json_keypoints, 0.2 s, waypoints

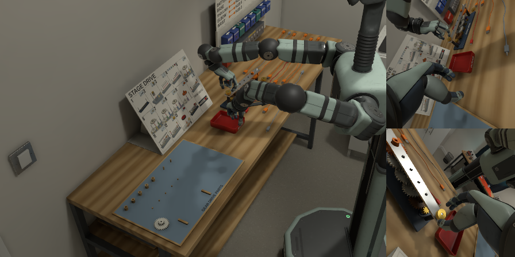R 543 -290 118, 0 0 -100, -95 30 0, 35, tips 13 16 104, 20 63 105, 6 63 105, -8 34 55. L 495 -21 138, 0 0 -100, -46 89 0, 36, tips 13 -15 104, 20 -63 105, 6 -64 105, -9 -34 56. Base. Camera 450 1387 1203, 12 -78 -62, -99 -11 -7
{"right": {"points": [543.2, -290.6, 237.9, 569.4, -298.5, 117.9, 517.2, -282.1, 117.9], "thumb": [13.0, 15.7, 104.2], "index": [19.5, 62.6, 105.3], "middle": [5.5, 63.3, 105.1], "ring": [-8.2, 33.9, 55.4]}, "left": {"points": [494.3, -21.1, 257.6, 481.7, 4.1, 137.6, 507.3, -45.8, 137.6], "thumb": [12.9, -14.9, 104.2], "index": [20.3, -63.4, 105.0], "middle": [5.8, -63.8, 105.1], "ring": [-8.6, -34.1, 55.5]}, "base": [0.0, 0.0, 0.000]}

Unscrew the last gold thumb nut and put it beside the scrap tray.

{"right": {"points": [542.5, -292.1, 227.0, 564.4, -298.6, 107.0, 520.7, -284.9, 107.0], "thumb": [13.0, 20.2, 104.2], "index": [19.6, 58.2, 105.3], "middle": [5.5, 58.9, 105.0], "ring": [-8.2, 34.0, 54.6]}, "left": {"points": [494.2, -21.0, 257.5, 481.6, 4.1, 137.5, 507.3, -45.9, 137.5], "thumb": [12.8, -14.9, 104.2], "index": [20.3, -63.9, 105.0], "middle": [5.7, -63.5, 105.0], "ring": [-8.6, -34.1, 55.3]}}
